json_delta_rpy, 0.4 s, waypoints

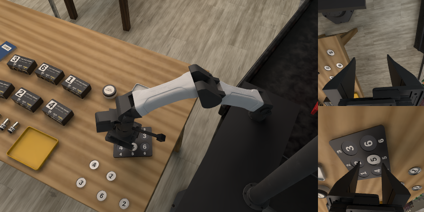R 417 42 37, 18 2 -98, -20 98 -1, 52. L 277 440 164, 2 1 -100, -3 100 1, 75. Camera 132 333 953, 27 -45 -85, -86 -51 0

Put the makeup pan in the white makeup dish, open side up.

{"right": {"position": {"x": 4.9, "y": 11.2, "z": -15.8}, "rotation": {"roll": 1.4, "pitch": -1.5, "yaw": 0.2}}, "left": {"position": {"x": 0.1, "y": -0.1, "z": 0.0}}}
